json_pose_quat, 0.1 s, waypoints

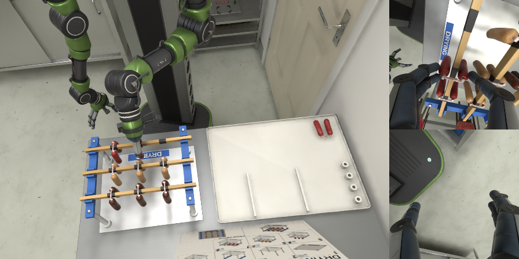R 146 -273 588, 14 -10 -99, 81 -57 17, 126, tips 0 -75 146, 12 74 147, -12 74 147. L 452 76 982, 2 -13 -99, 90 43 -4, 52, tips 0 35 145, 12 -35 147, -12 -33 147. Base. Camera 845 383 1820, -48 -13 -87, -16 98 -6
{"right": {"position": [0.146, -0.273, 0.588], "rotation": [0.075, 0.884, 0.459, 0.040], "gripper": 0.126, "thumb": [0.000, -0.075, 0.146], "index": [0.012, 0.074, 0.147], "middle": [-0.012, 0.074, 0.147]}, "left": {"position": [0.452, 0.076, 0.982], "rotation": [0.041, 0.533, 0.843, -0.050], "gripper": 0.052, "thumb": [0.000, 0.035, 0.145], "index": [0.012, -0.035, 0.147], "middle": [-0.012, -0.033, 0.147]}, "base": [0.000, 0.000, 0.000]}

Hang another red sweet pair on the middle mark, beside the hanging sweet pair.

{"right": {"position": [0.146, -0.272, 0.588], "rotation": [0.077, 0.885, 0.457, 0.041]}, "left": {"position": [0.452, 0.076, 0.970], "rotation": [0.043, 0.533, 0.843, -0.050], "gripper": 0.050, "thumb": [0.000, 0.034, 0.145], "index": [0.012, -0.034, 0.147]}}
